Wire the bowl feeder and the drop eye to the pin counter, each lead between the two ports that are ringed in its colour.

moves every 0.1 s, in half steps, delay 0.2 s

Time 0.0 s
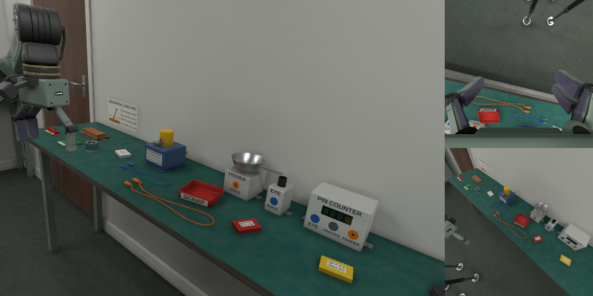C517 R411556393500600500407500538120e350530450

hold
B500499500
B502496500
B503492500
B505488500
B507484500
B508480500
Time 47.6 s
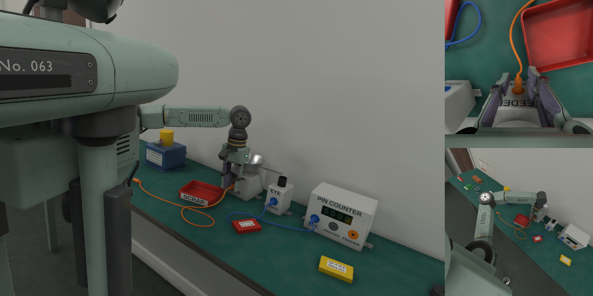C517 R521605469500600500421500561034e431553459

R499490498
R495474494
R486454481
R470442470500496500500
R440448472500480500500
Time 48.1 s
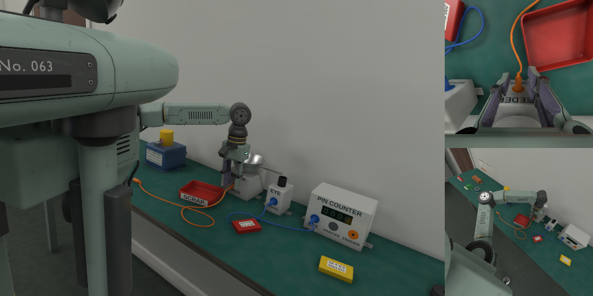C517 R519598466500600500421500561034e430550458

R408462483500462500500
R388478502498446501500
R384492520498438501500
R381498530498434501500
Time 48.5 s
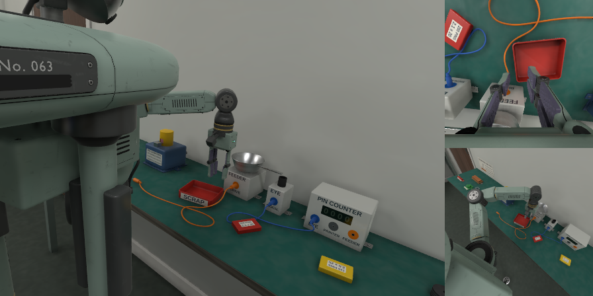C517 R502591463500600501408500539034e413545452

R382498531498432501500
R385498532498432501500e414490436
R383500533500432500500e421488432
R382500531501432502500
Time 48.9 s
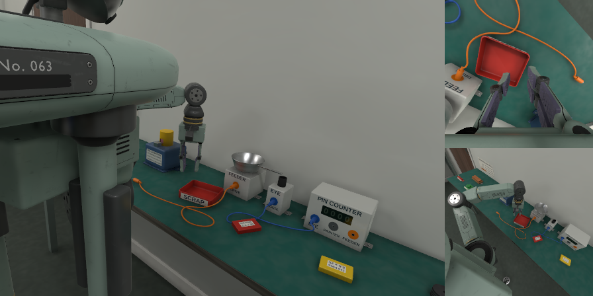C517 R476590470500600500401500490034e393544439

R382498531500432503500
R385500532498434501500
R395502529500438500500
R412510525501448502500
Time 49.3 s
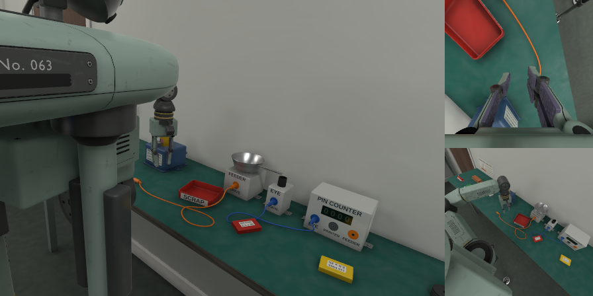C517 R451590477500600500418500443034e378544425

R430518519501460502500
R458522511501476502500
R484522505
R497514502498498501500
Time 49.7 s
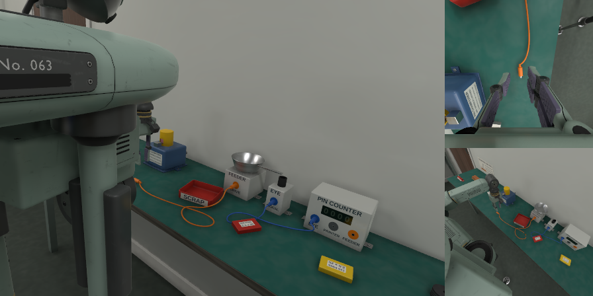C517 R435594481500600500440500420034e373545417

hold
R500500500500500500500
hold
R500500500
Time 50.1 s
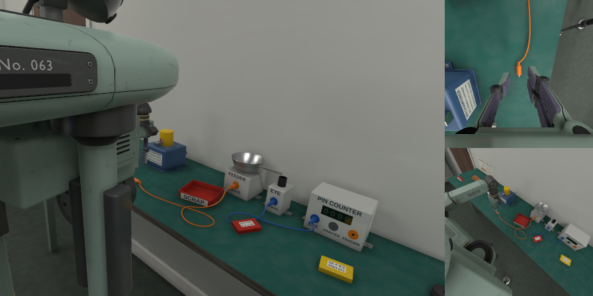C517 R435595481500600500440500420034e372545418

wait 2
R500510500500498500500
R500524500
R498544501500496500500
R498560501500494500500
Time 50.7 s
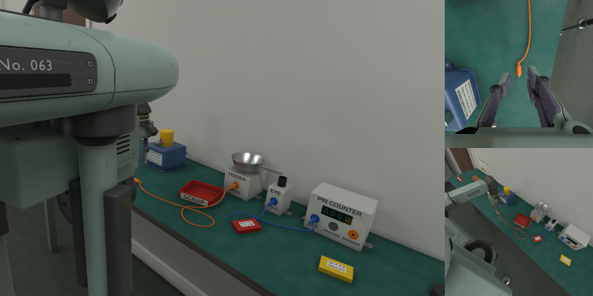C517 R435597481500600500441500419034e372547418

R500566500
R500562500500498500500
R500546500
R500528500
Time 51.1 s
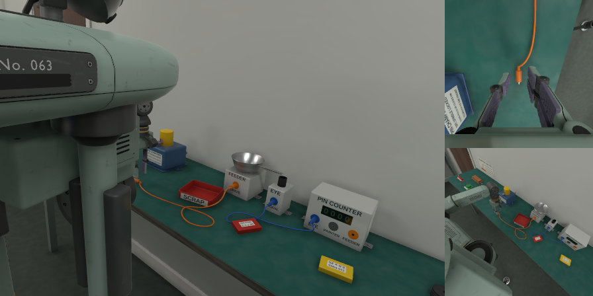C517 R435609481500600500443500418034e371553418

R500514500
hold
hold
R500504500500500500490
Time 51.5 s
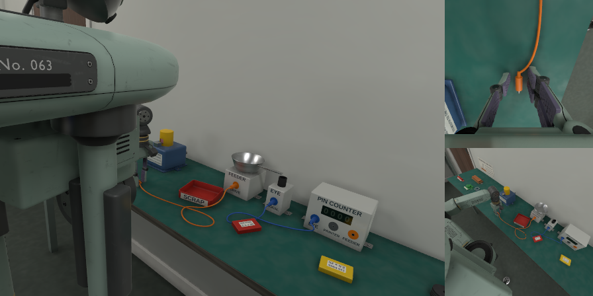C517 R435614481500600500443500418034e371554418

R500504500500500500490
R500504500500500500490
R498504501500500500490
R498504501500500500490
R498504501500500500478
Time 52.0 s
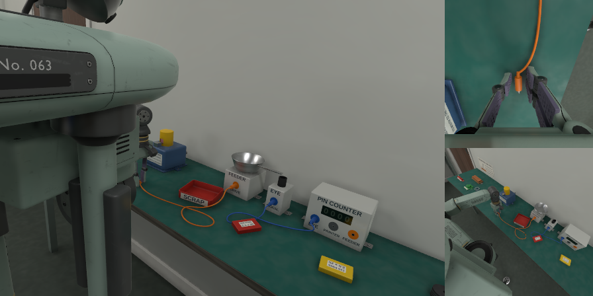C517 R435614481500600500443500418022e370554418

hold
R500502500
hold
hold
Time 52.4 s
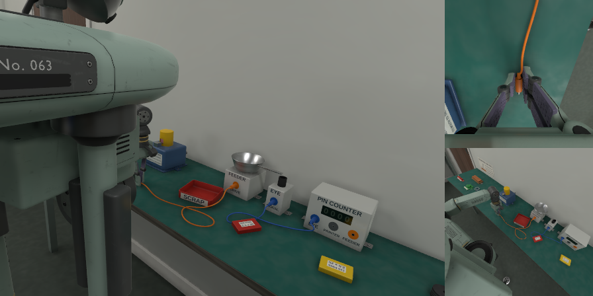C517 R435614481500600500443500418013e370554418

hold
hold
R500488500
R500470500
R505442496
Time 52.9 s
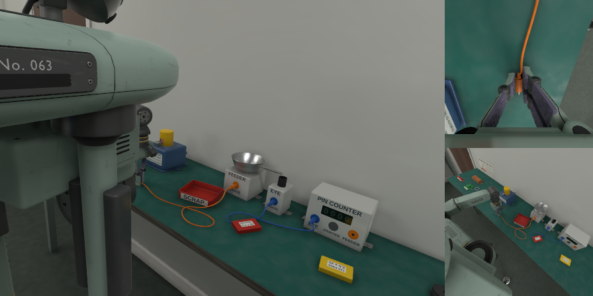C517 R435613481500600500443500418013e370554418

R512422489500504500500
R527414476500510500500
R545416460500516500500
R568430441500522500500
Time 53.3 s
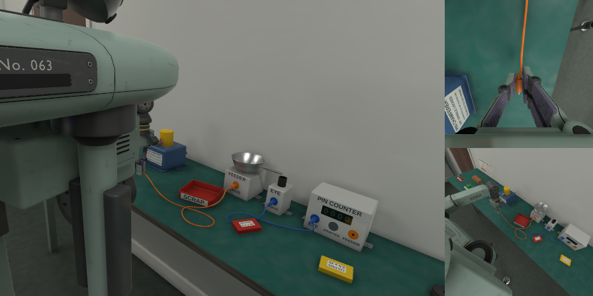C517 R438599479500600500441500420013e372547417

R583448427498528501500
R591460421498532501500
R596464418497534500500e536468529
R596470418497534500500
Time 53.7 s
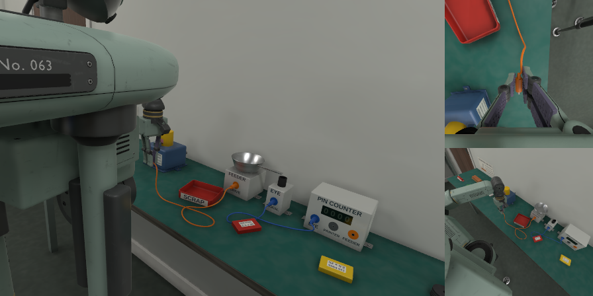C517 R457585462499600501424500435013e377539420

R599474418499534498500
R599480418499532498500
R600486417499532498500e575496569
R603492417497534500500e587500575
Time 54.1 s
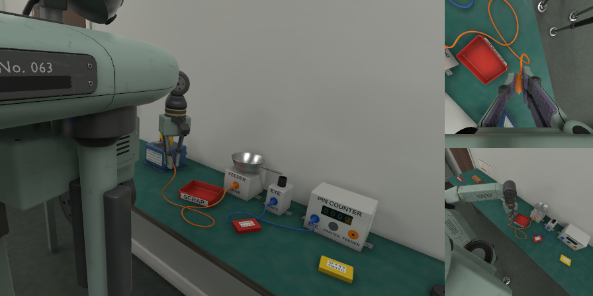C517 R478579444499600501411500455013e388532429

R606498421497534500500e604504578
R606498421499532498500e616504571
R604500419499532498500e625500560
R603500420499532498500e638508553
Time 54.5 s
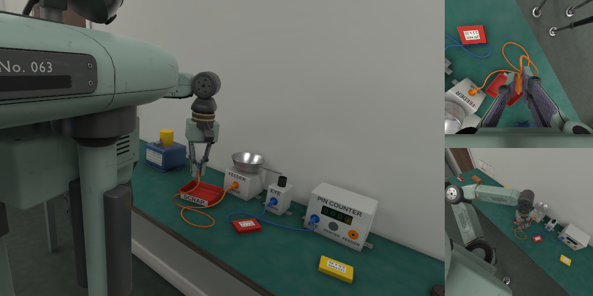C517 R500579427499600501402499479013e410532445

R604502419499534498500e643504540
R604502422499534498500e645502523
R602500423499532498500e648514513
R607504422499532498500e648512499
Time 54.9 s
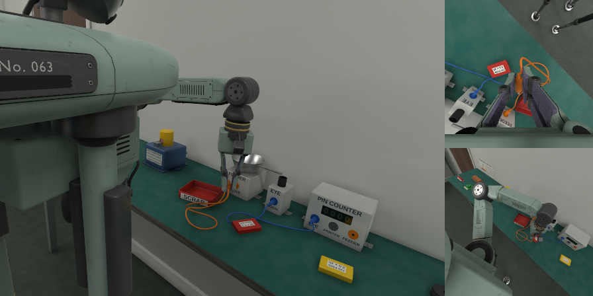C517 R519579412499600501400499501013e441532453

R610508427499534498500
R614512439500534497500
R618520451500534497500
R623532465500534497500
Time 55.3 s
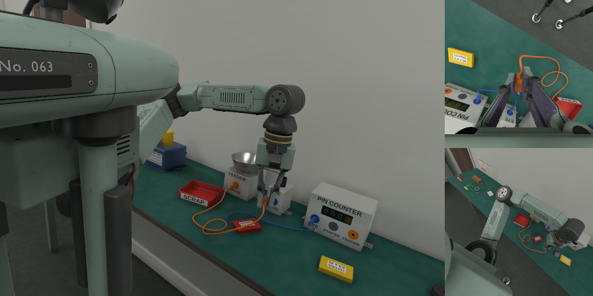C517 R546581395499600500404499528013e472533450

R622538478500532497500
R624542487499532496500
R620546495500532497500
R616558507500530497500
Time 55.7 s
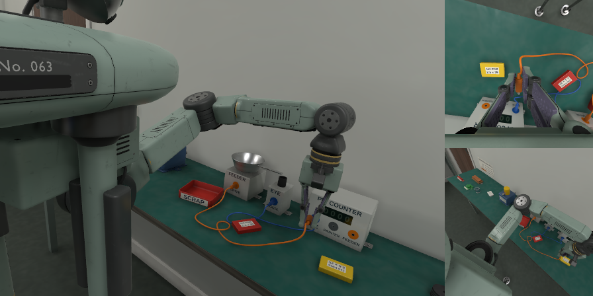C517 R569587390499600500412499548013e495539440

R606566520500522497500e561534458
R581564540500512497500e538530475
R556554553e519528491
R534534550
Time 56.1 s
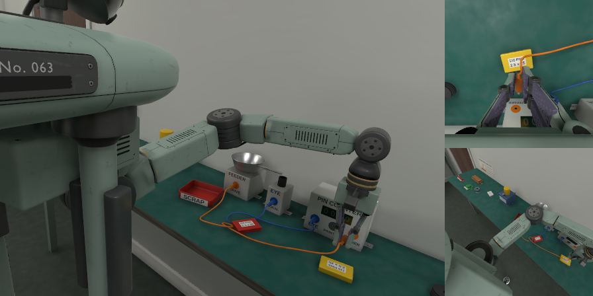C517 R591600393498600500422499562013e510547431

R523516535
R513504521
hold
hold
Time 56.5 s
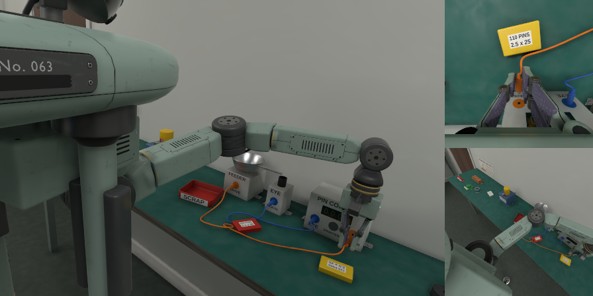C517 R596605400500600500422500562013e511550431

hold
hold
R505500506
R509500513499498498500
R512500516
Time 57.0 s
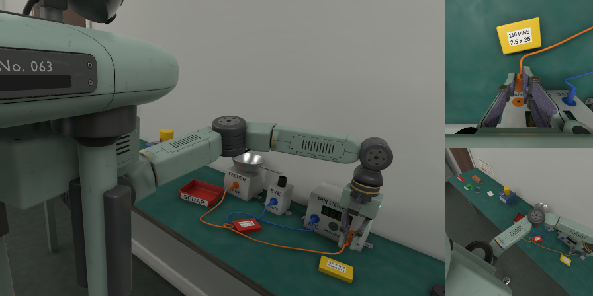C517 R596605401500600500422500562013e511550431

R512500516
R511500512
R511500512
R509500513
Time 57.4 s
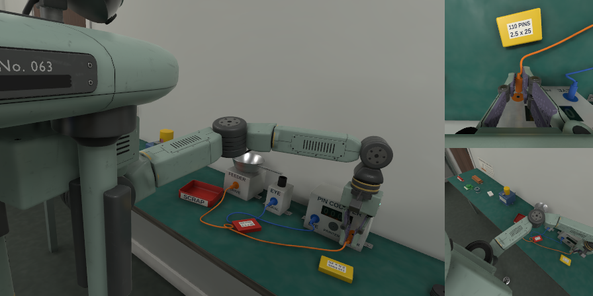C517 R599605404500600500421501561013e512551430

R508500511
R509500513503500498500
R512500516
R514500519505498496500
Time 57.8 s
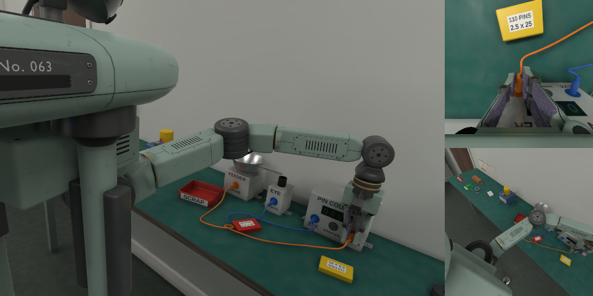C517 R600605406500600499421500562013e513551429

R513500518
R514500519
hold
R513500521505500494500
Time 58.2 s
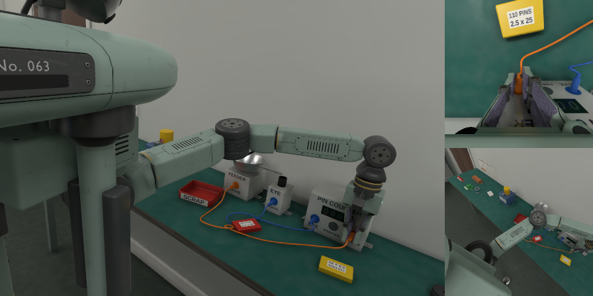C517 R601605407499600500421500561013e514551428

hold
hold
R507500512502500496500
R502500506500500497500
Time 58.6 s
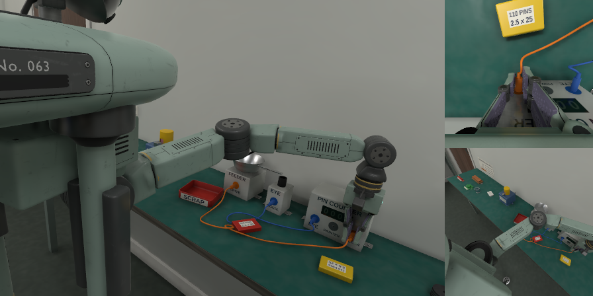C517 R601605407500600500421500561013e514551428

R500500503
R497500500500500500500
hold
hold
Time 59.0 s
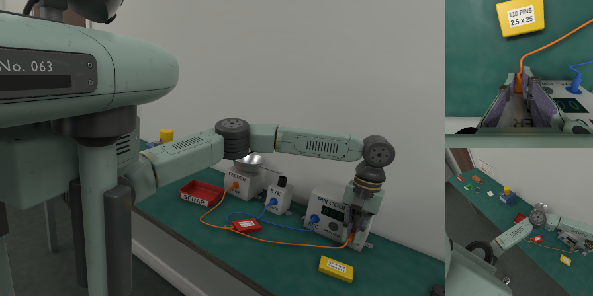C517 R601605407501600500421501561013e513551429

R497500500501500502521
hold
hold
hold
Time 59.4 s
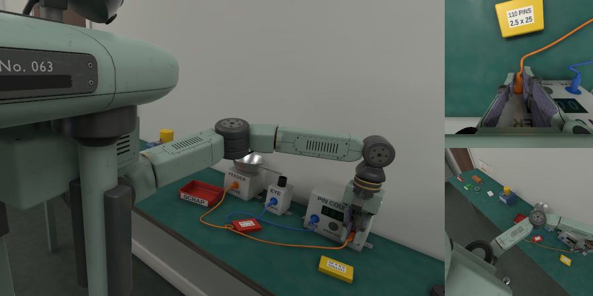C517 R601605407500600500421500561024e513551429

hold
hold
R499494498
R498482497
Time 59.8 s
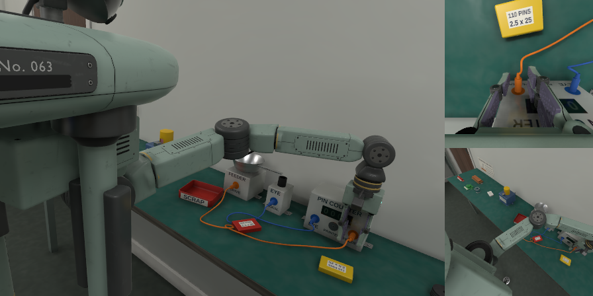C517 R601605407500600500421500561034e513551429

R491464487500500500536
R481446474
R468434459
R457432445
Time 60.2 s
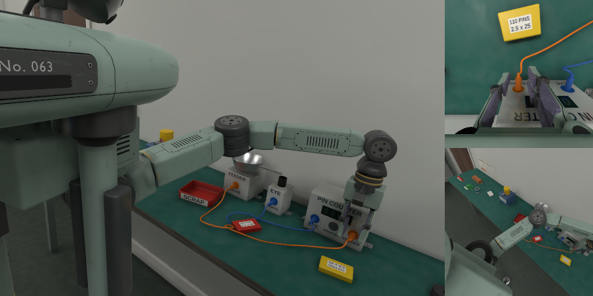C517 R599598404500600500421500561040e512547428

R451432436
R451434436498500501500
R454434440
R457438447
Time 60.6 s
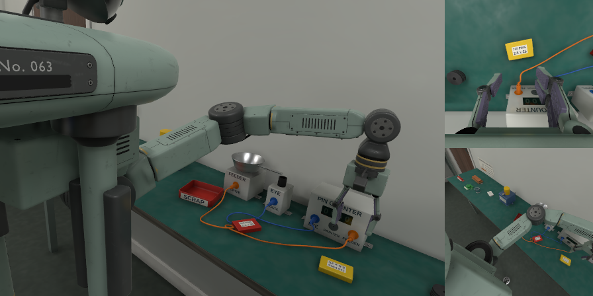C517 R587581389501600500421500561070e508539429

R467450458
R479466471
R488484484
R495494494
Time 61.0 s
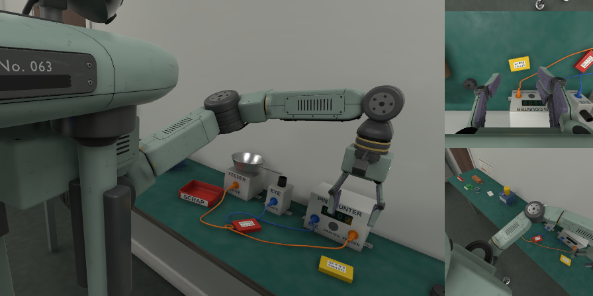C517 R581572382500600500421500561070e506532427

hold
hold
hold
hold
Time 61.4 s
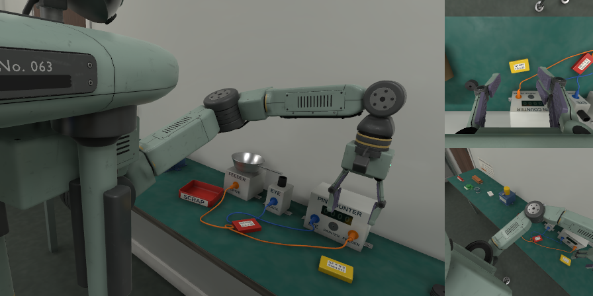C517 R581571381500600500421500561070e506532427

hold
hold
hold
hold
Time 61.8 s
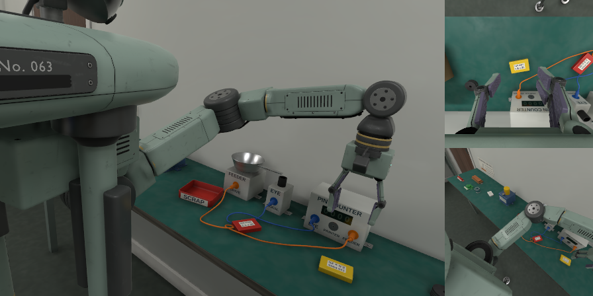C517 R581571381500600500421500561070e506532427

hold
hold
hold
hold
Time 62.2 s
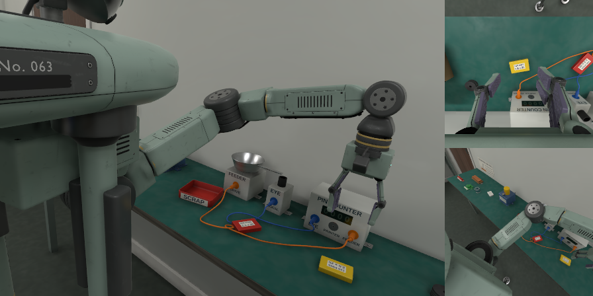C517 R581571381500600500421500561070e506532427

done
